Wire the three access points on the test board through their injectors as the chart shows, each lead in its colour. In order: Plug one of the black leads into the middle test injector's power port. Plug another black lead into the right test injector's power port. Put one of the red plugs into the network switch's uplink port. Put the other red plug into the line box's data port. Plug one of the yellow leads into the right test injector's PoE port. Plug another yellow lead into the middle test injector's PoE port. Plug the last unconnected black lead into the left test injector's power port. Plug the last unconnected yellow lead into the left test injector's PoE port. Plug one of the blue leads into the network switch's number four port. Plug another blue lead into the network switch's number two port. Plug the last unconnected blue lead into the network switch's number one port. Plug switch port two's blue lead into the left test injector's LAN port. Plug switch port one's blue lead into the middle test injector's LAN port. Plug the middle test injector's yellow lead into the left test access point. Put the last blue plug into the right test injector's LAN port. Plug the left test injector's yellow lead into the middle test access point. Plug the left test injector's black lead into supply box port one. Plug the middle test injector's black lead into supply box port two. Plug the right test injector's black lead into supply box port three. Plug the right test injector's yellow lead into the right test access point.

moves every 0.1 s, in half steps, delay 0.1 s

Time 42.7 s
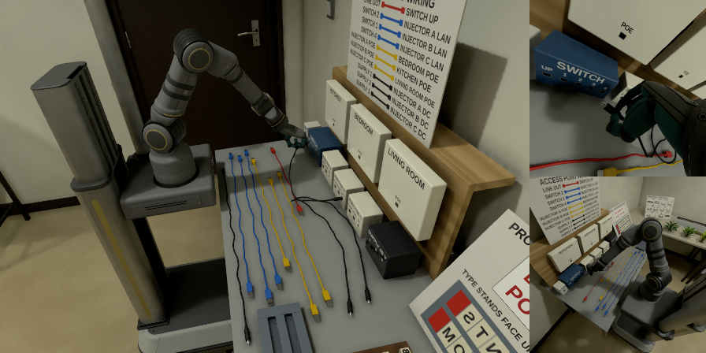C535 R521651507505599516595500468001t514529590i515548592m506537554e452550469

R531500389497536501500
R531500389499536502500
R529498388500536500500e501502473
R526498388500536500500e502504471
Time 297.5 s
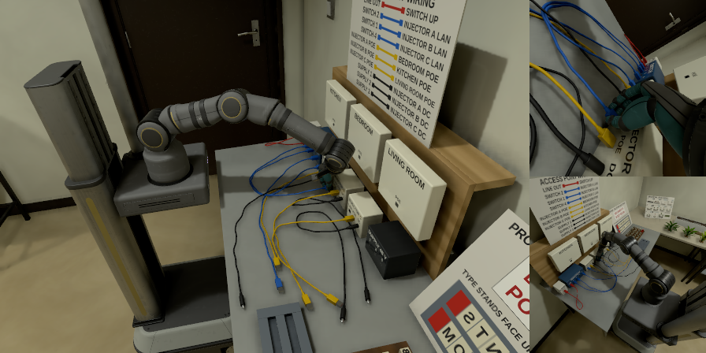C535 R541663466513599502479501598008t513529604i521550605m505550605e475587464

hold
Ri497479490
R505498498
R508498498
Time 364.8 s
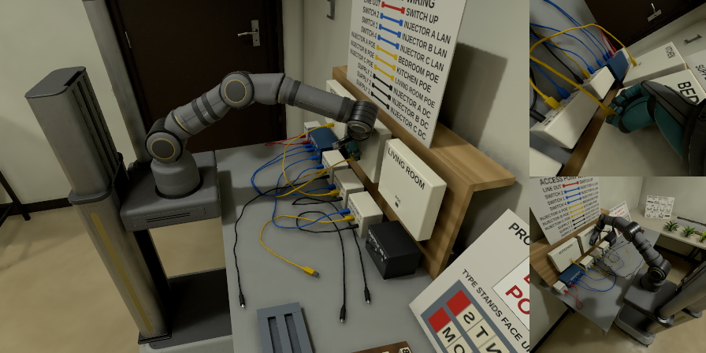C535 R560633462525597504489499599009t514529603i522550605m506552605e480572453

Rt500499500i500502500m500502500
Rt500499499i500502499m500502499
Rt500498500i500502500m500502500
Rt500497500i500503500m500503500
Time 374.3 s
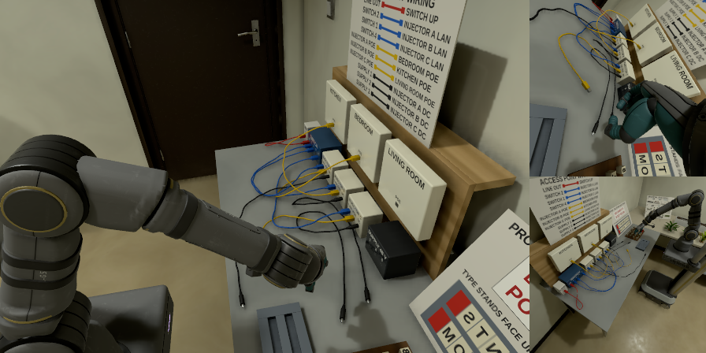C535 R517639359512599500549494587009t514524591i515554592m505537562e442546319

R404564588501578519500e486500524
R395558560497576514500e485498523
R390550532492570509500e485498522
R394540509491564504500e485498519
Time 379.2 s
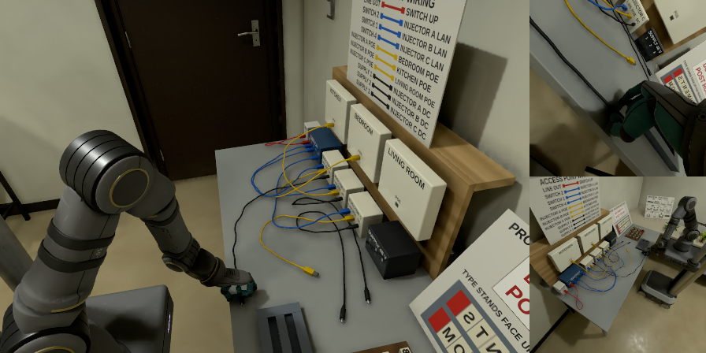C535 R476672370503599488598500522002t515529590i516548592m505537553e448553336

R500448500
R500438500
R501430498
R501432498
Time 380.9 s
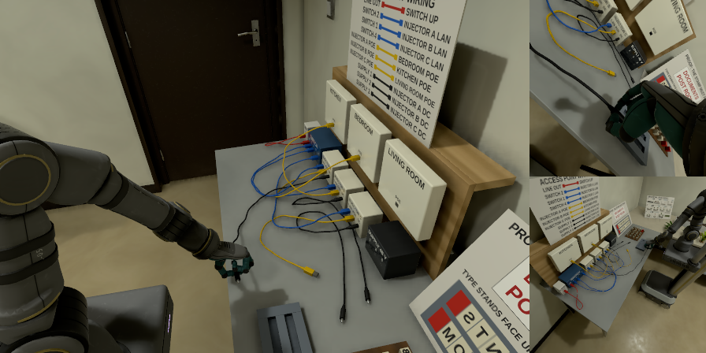C535 R476651370502599488598500522002t515529590i516548592m505538552e427542324

B501500500
B509499500
B523496500
B539494500
B551492500
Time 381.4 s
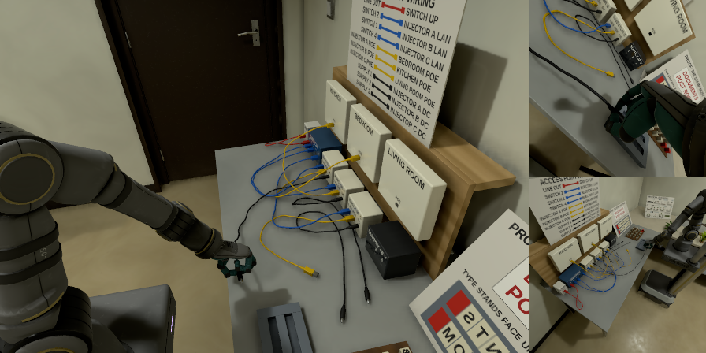C535 R479650370503599488598500522002t515529590i516548592m505538552e432542324

B556492500
B553492500
B545494500
B531496499
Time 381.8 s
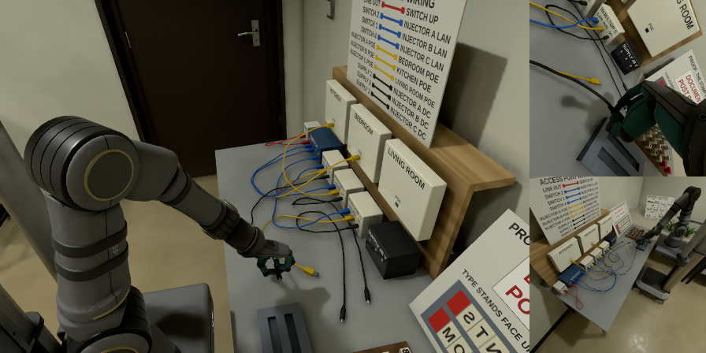C535 R502651370502599488598500522002t515529590i516548592m505538552e453542324

B515498499
hold
R497496498
Ri500494496
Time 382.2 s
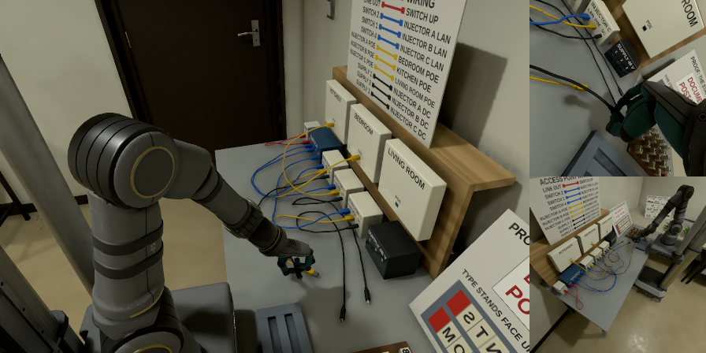C535 R510651370502599488598500522002t515529590i516548592m505538552e461542324

hold
hold
hold
hold
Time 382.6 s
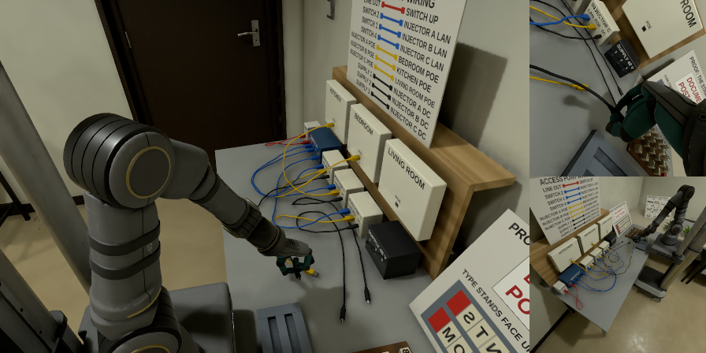C535 R510650370502599488598500522002t515528590i515548591m505538552e461542324

R503500502500496500500
R510500506500490500500
R519502515500480500500
R530504524500468500500
R539504533500458500500
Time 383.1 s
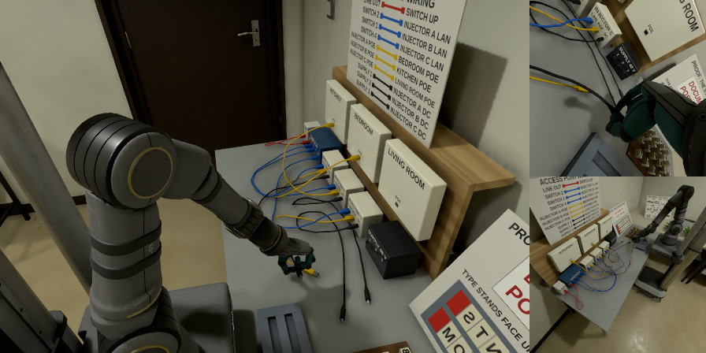C535 R511651371503599488596500527002t515528590i515548591m505538552e462542324

R547504538500450500500
R550502542502446501500
R550502542502446501500
R550500542501446498500
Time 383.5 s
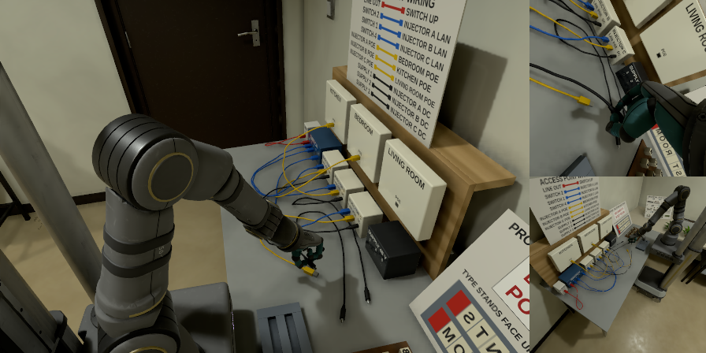C535 R519652378506599489584501554002t515528590i515548591m505538552e468544325

R550498542501446498500
R552496543501446498500
R551498545502446501500
R549500544502446501500
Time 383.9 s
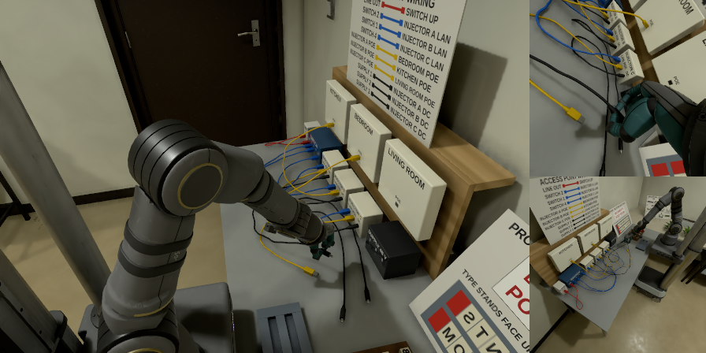C535 R528652386510599492562500579002t515528590i515548591m505538552e476547326

R547504543500446500500
R546512537501446498500
R542522535501446498500t501505499i501494497
R539530529502450501500
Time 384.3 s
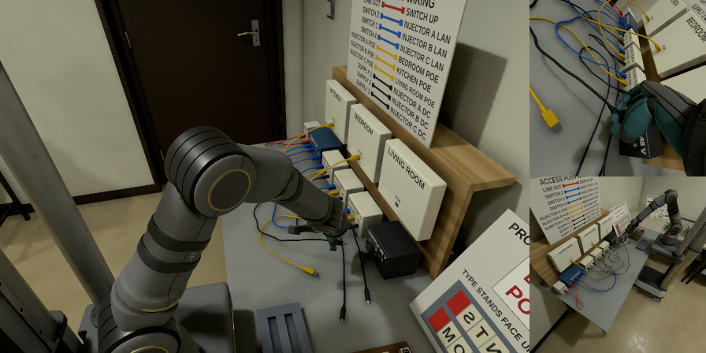C535 R537653394512599495531501595002t515528590i515548591m505538552e484552331

R536534525502452501500
R535538520502458501500
R533540514501462498500
R530538508501470498500
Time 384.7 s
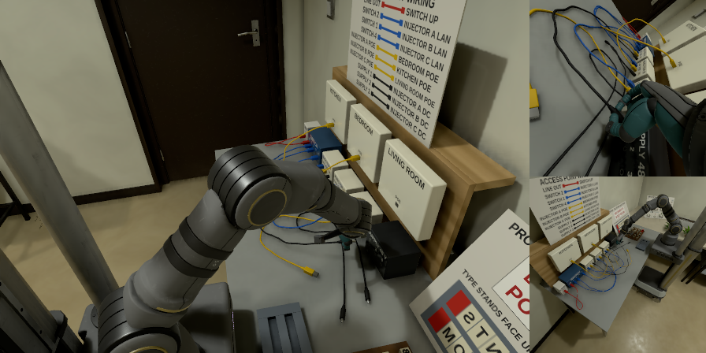C535 R543659399512599500501500600002t515528591i515547591m505538552e494562334

R526532503501476498500
R520524502500484500500
R513514501500490500500
R504506500
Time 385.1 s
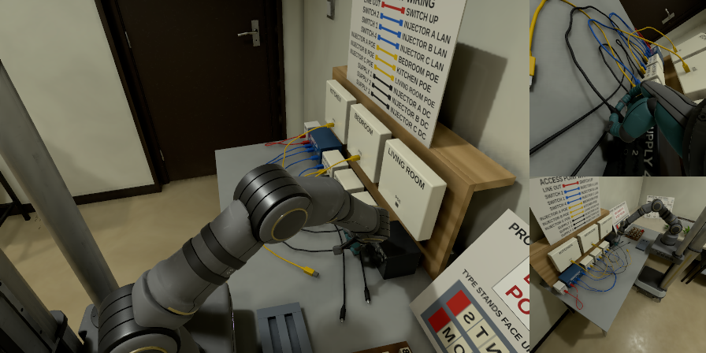C535 R548666400513599502484500599002t515528591i515547591m505538552e500571336

hold
hold
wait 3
R500498500
hold
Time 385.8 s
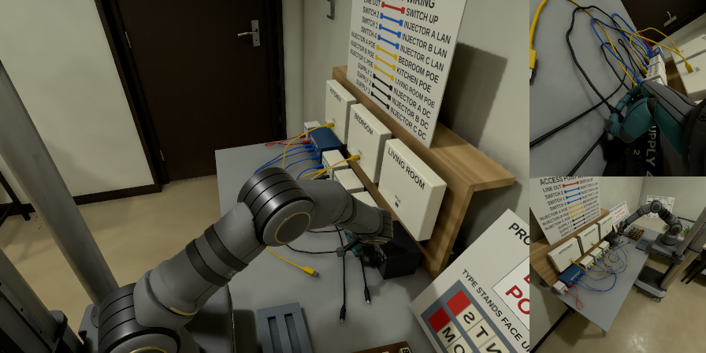C535 R549666400513599502482500598002t515528591i515547591m505538552e501572337

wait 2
R500498500
R503498502
R506498501501500503500
R510498503
R512498502501500503500
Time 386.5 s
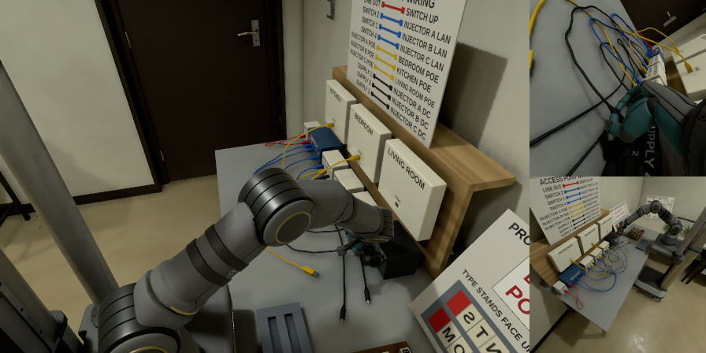C535 R549666401512599502482500598002t515528591i515547591m505538552e501572337

R511498501
R511498501
R509498500
R511498501
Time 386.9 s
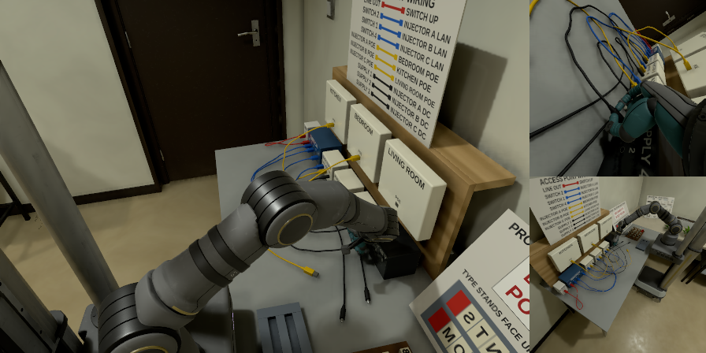C535 R551666402511599502482500598002t515528591i515547591m505538552e502574338

R509498500
R507500499
R507500499
R507500499
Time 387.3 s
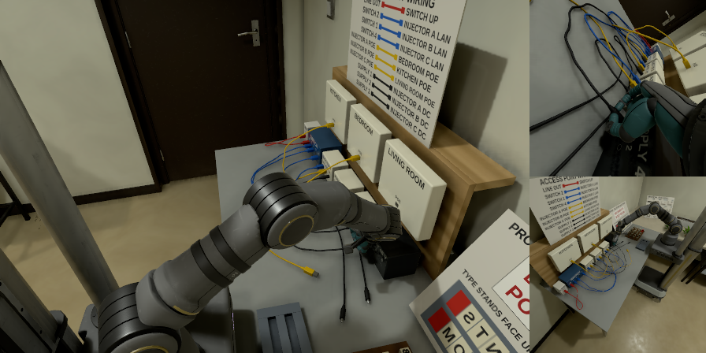C535 R553666402511599502482500598002t515528591i515547591m505538552e502575338

R507498499
R507498499
R509498500
R509498500
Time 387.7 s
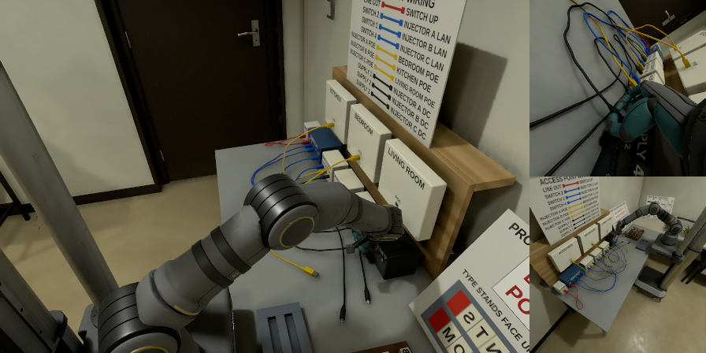C535 R554666402511599502482500598002t516528591i515547591m505538552e503576339

R499498497
hold
hold
hold
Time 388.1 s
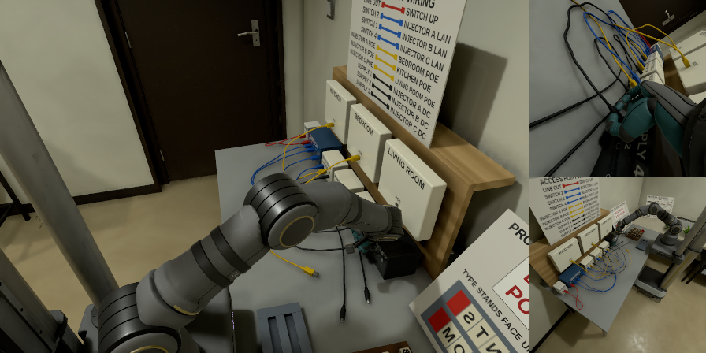C535 R554666402511599502482500598002t516528591i515548591m505538552e503576339

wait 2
R501498498500498500500t500510495i502490494m500500501
R502498497500496500500t501518489i504484488m500500502
R502498497500494500500t502524484i505479482m500500501
R503498495500492500500
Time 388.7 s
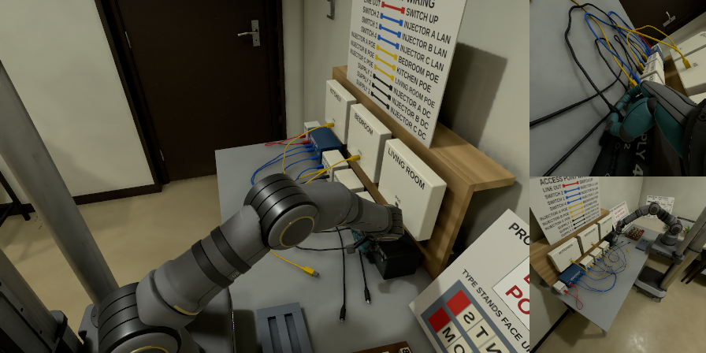C535 R554666402511599502481500598001t516529590i516548591m505538554e503576339

R503498495498492499500i505478482m500500499
hold
hold
R505498498500496500500
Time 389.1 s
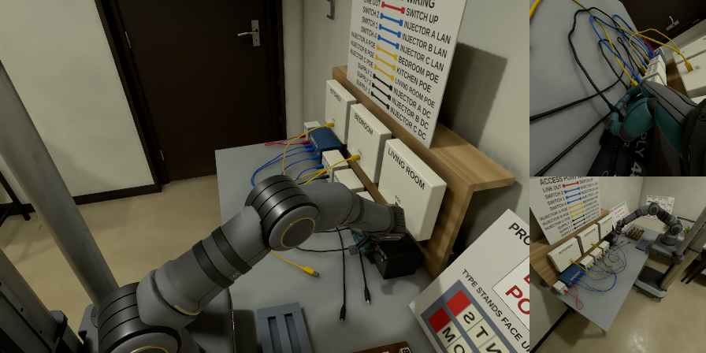C535 R554666401511599502477501597000t516530590i516548592m505538553e503577339

R510498499500494500500
R512498500500492500500
R512498500500494500500
R512498500500496500500
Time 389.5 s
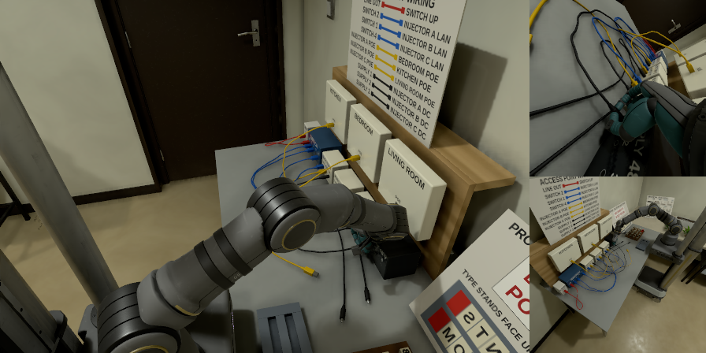C535 R554666401511599502473501596000t516530590i516548592m505538553e504578339

hold
hold
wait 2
R512496500500498500500
R513496501500496500500
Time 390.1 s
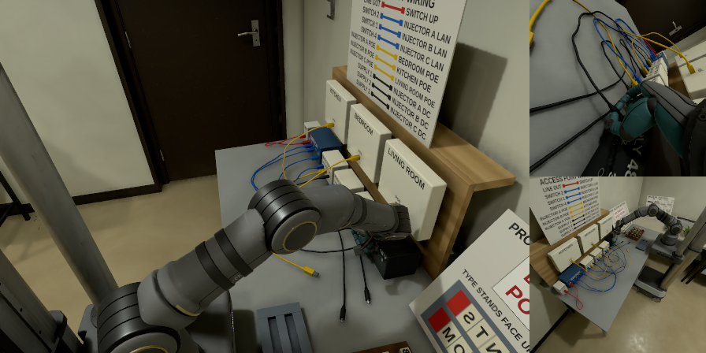C535 R555666402511599502472501596000t516530590i516548592m505538553e504579340

R516494500500494500500
R519494499
R522496498498496499500
R522498498499496497500
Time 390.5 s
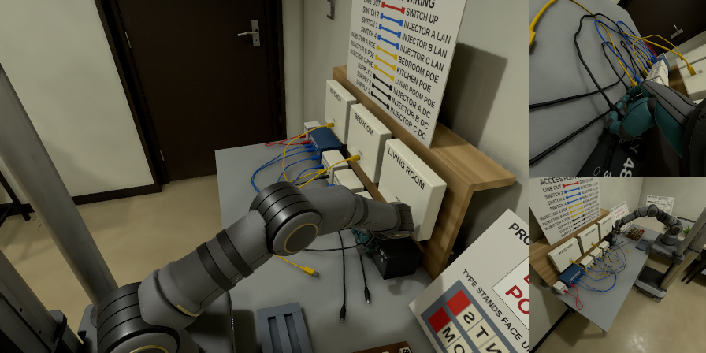C535 R555666402510599502468501595000t518530590i516548592m505538553e505581340

R522498498498494499500
R518496496t500522484
hold
hold
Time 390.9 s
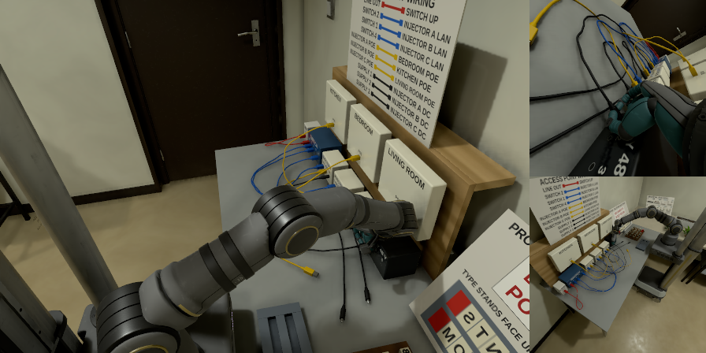C535 R557666402510599502465502594000t519531590i516548592m505538553e505583341

hold
R514496496
R509496496
R505498496
R500498496
hold
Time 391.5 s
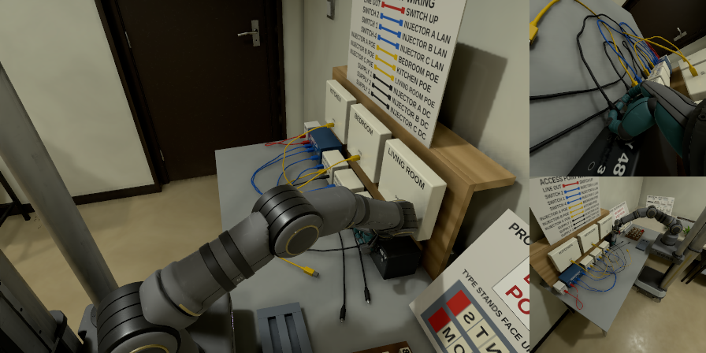C535 R557666402511599502465502594000t519531590i516548592m505538553e505583341

hold
hold
R499498497
R495498497
hold
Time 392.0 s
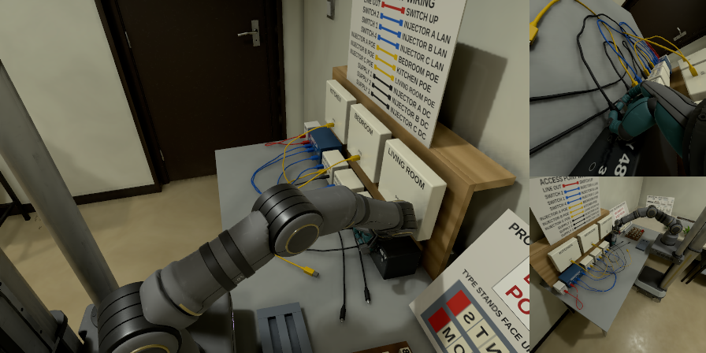C535 R556666402511599502465502594000t519531590i516548592m505538553e505582341

hold
hold
Rt500512492i502487492
Rt501500500i500499500
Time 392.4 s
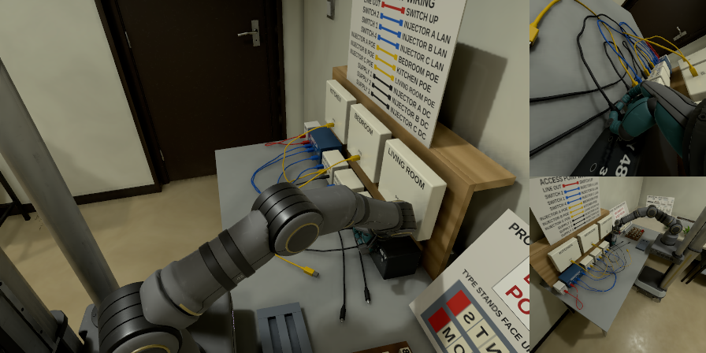C535 R556666402511599502466502594000t518531590i516548592m505538553e505581341

Rt500499500i499501500
Rt500499500i499502500
R498500499t500498499i500502499
Ri500502499
Rt500497500i500503500
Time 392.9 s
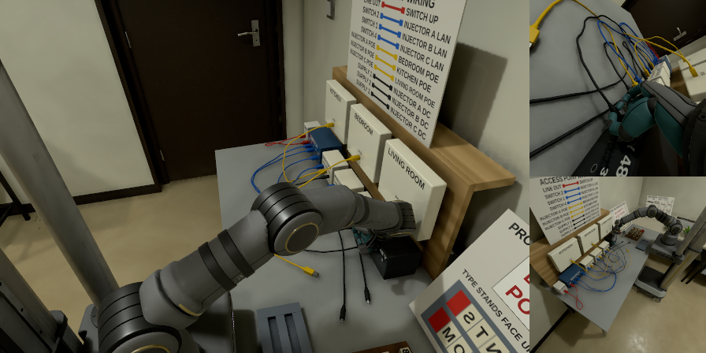C535 R556666402511599502465502594004t518528591i515550592m505538553e504581341

Rt500498500i500502500
Rm500500501
Rt499500500m500499504
Rt498500500m500498506
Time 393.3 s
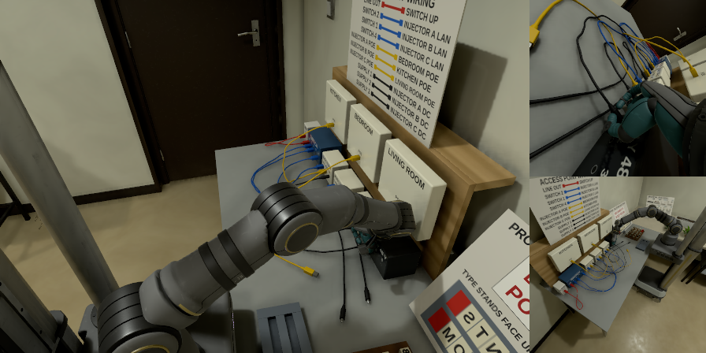C535 R556666402511599502465502594007t518526590i515553592m505538553e504581341

Rm500499506
Rt498501500m500500505
Rm500501504
R499496497
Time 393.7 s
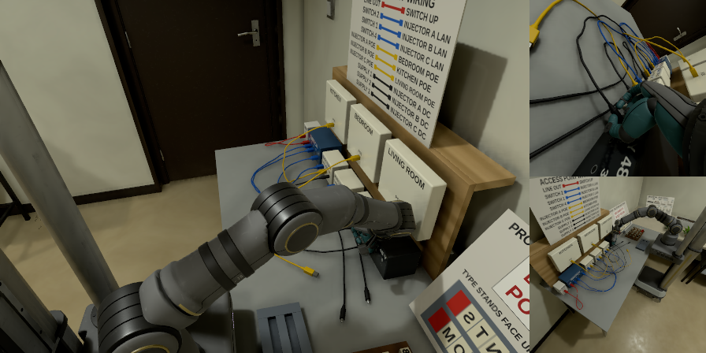C535 R556666402511599502465502594006t515526590i515553592m505536560e504581341

R499492497
R493480496
R484466496500502500500
R470448492500508500500
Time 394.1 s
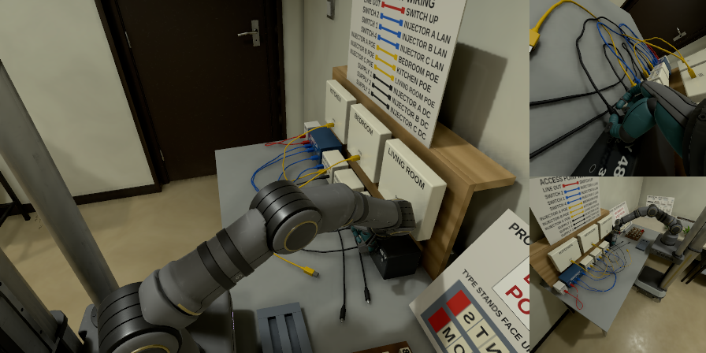C535 R555664402511599502465502594006t515527590i515553592m505537562e504580341

R456434489502518501500
R450428479502530501500
R452432466500540500500
R469448446500548500500e439420457
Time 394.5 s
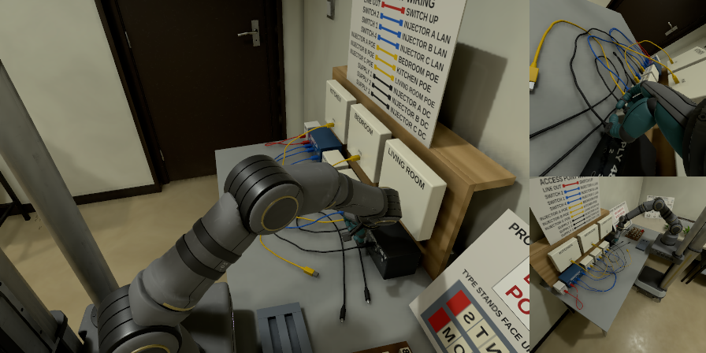C535 R547653399511599501478501598006t515527590i515553592m505537562e497567337

R490468428500554500500e449438455
R510486414500558500500e460454457
R522494407500562500500
R526498405500562500500
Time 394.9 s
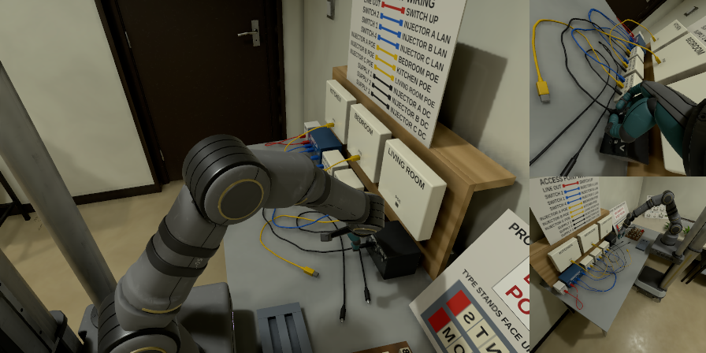C535 R546647386511599497512501599006t515527590i515553592m505537562e487554330

R528498401500562500500
R527500403500562500500
R526500400500562500500
R523500398500562500500
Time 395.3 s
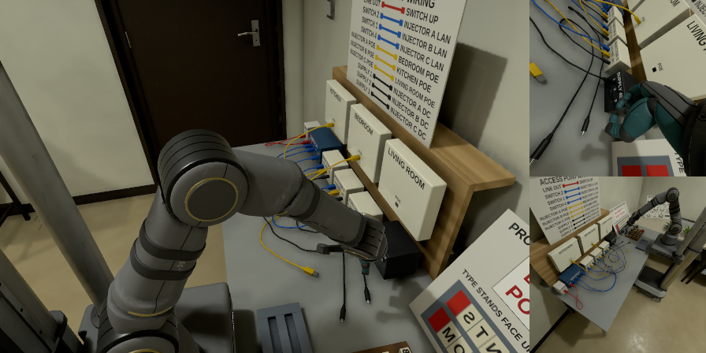C535 R550647369510599494550501587006t515527590i515553592m505537562e481549324

R519498396500562500500
R517500397498562499500
R515500396498562499500
R511500396498562499500
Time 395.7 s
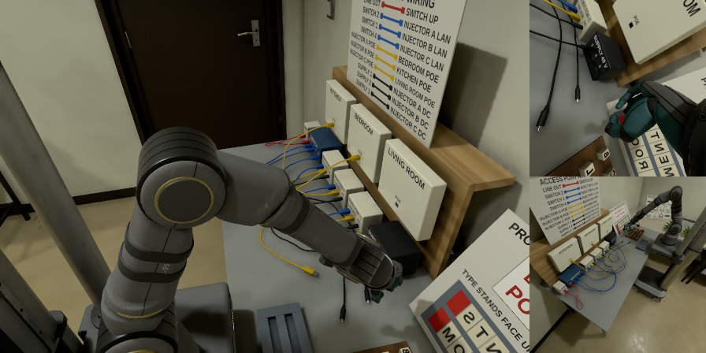C535 R553647350507599491579500561006t515527590i515553592m505537562e477546321

R505500393500562500500
R502500395500562500500
R502502395500562500500
R505502402500558500500e491506552
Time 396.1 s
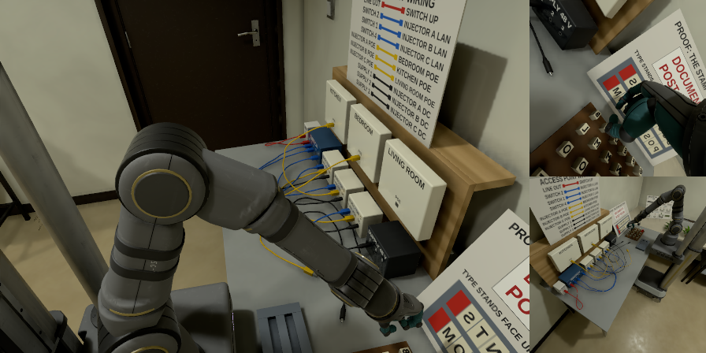C535 R554647331503599489597500526006t515527590i515553592m505537562e473545321

R506502412497554501500e500514562
R507500430497542501500e504516558
R507498451498530499500
R506498473498516499500
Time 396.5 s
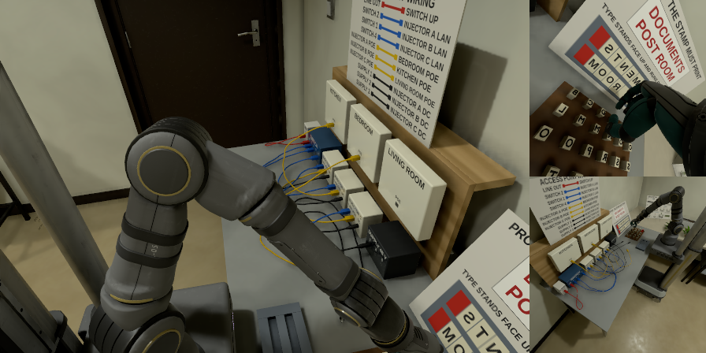C535 R555647316499599489600500494006t515527590i515553592m505537562e472546330

R504500489
hold
hold
hold
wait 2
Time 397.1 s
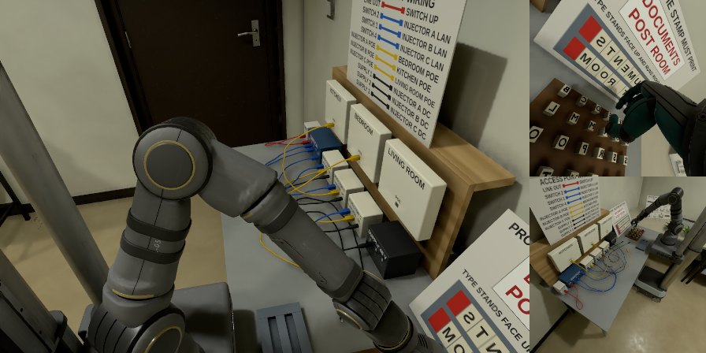C535 R555647313499599488599500490006t515527590i515553592m505537562e473548334

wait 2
B499503500
B498512500
R499500502 B495526500
R500500504 B493539499
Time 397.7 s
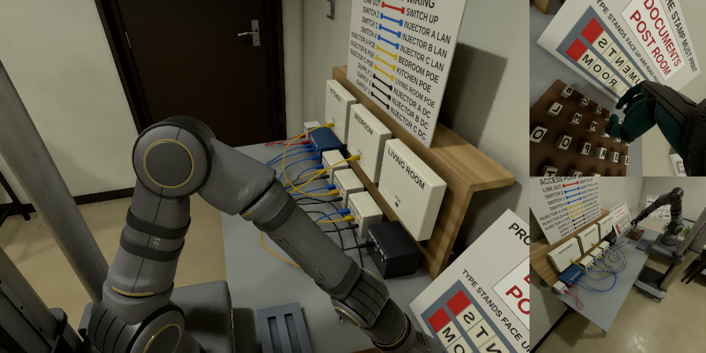C535 R554647316499599488599500490006t515527590i515553592m505537562e472548336

B490550499
B489558499
B488563499
B488565499
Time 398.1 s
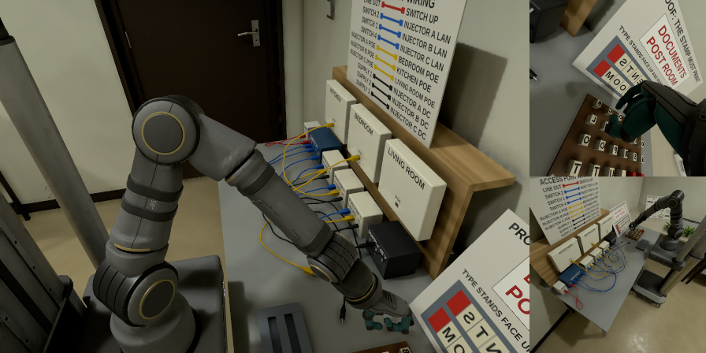C535 R547647336499599488599500490006t515527590i515553592m505537562e466548354

B488563499
B489557500
B491548500
B493536500
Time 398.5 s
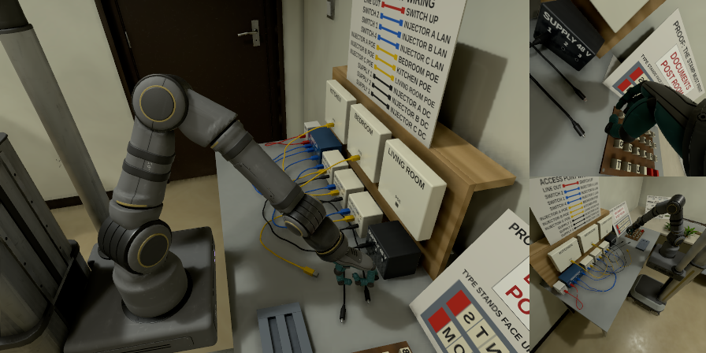C535 R538647360499599488599500489006t515527590i515553592m505537562e457548378

B495523499
B498510499
hold
hold
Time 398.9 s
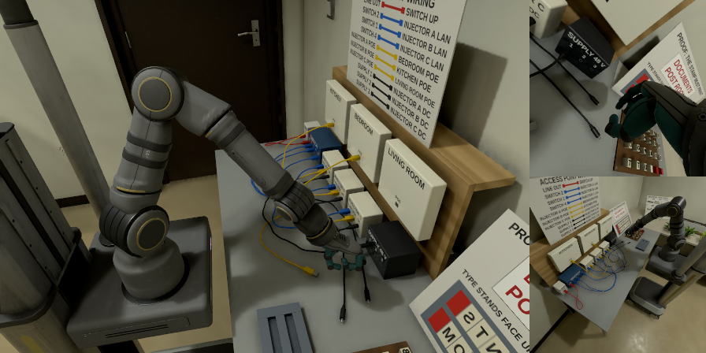C535 R536647368499599488599500489006t515527590i515553592m505537562e454548388

hold
hold
hold
Rt499499500i499501500
R504504500t499498500
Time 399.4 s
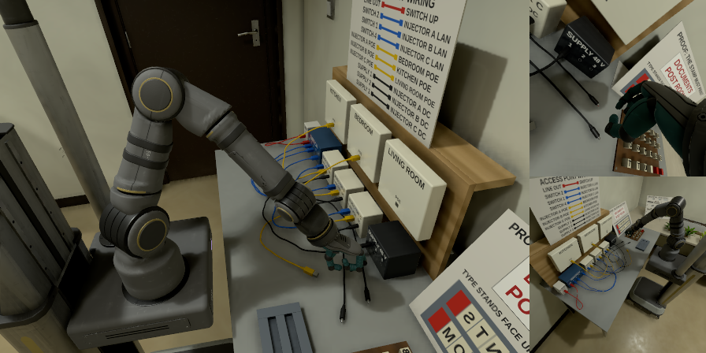C535 R536647367499599488599500489006t515527590i515553592m505537562e454548388

R512510502t500498500
R526522503
R538532505
R546542508
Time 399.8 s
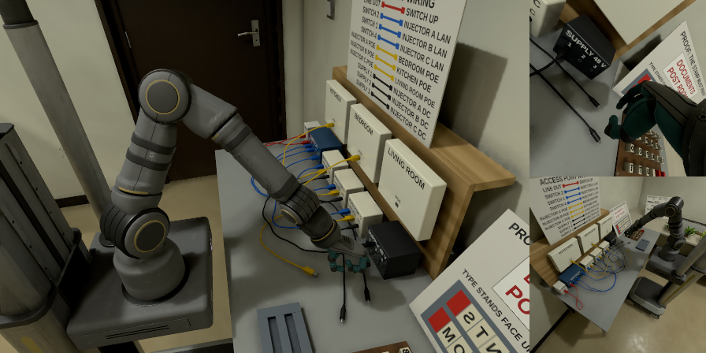C535 R539650368499599488599500489008t515525590i515554592m505537562e456549388

R550546510
R549546511500498500500
R545548509
R536550506
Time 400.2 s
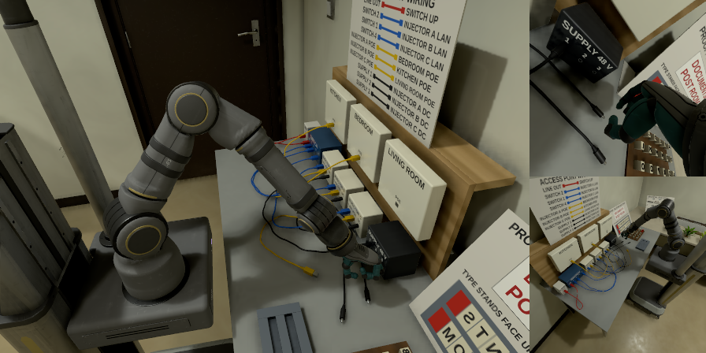C535 R547658369498599488599500490008t515525590i515554592m505537562e467554387

R523554504
R512550502
R504544500
R502536501
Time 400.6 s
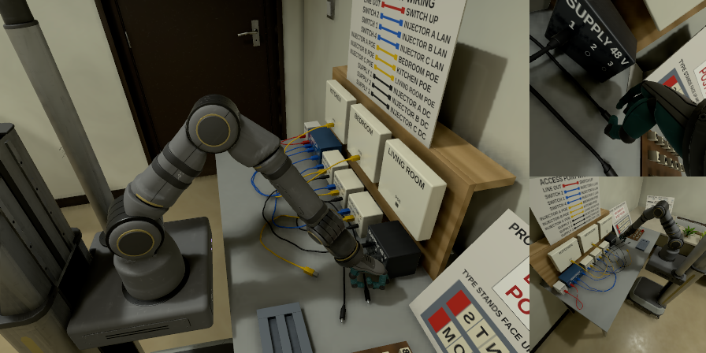C535 R551668370498599488599500490008t515525590i515554592m505537562e476560380

R500530500
R500520500
R501512498
hold
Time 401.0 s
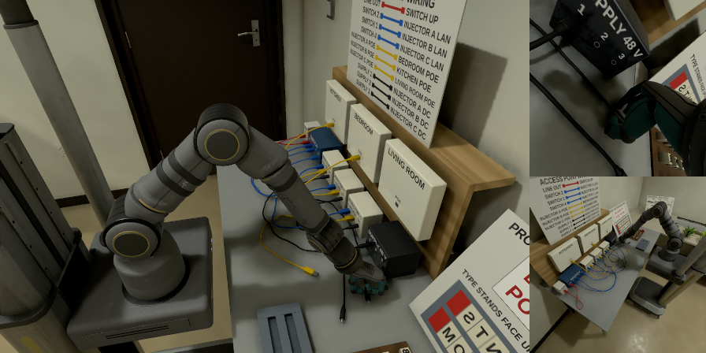C535 R551673370499599488600500490008t515525590i515554592m505537562e479562375

hold
hold
Rt500503500i501497499
R500500500t500505500i501495500
Ri501495500
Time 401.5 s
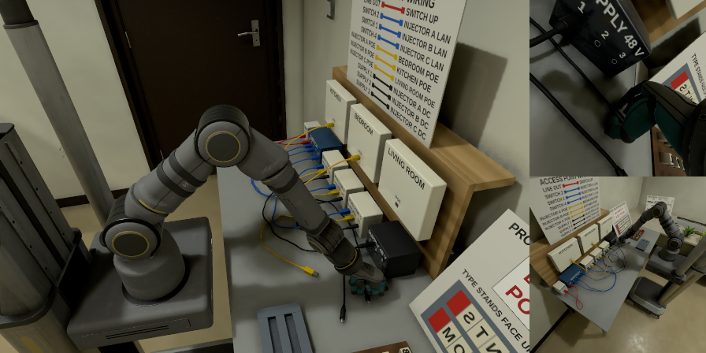C535 R551673370499599488600500490006t515526590i515553592m505537562e480563374

Ri500495500
Rt500498500i500499499
Rt500500499i500497498m500500499
Rt501503497i501496497m500500497
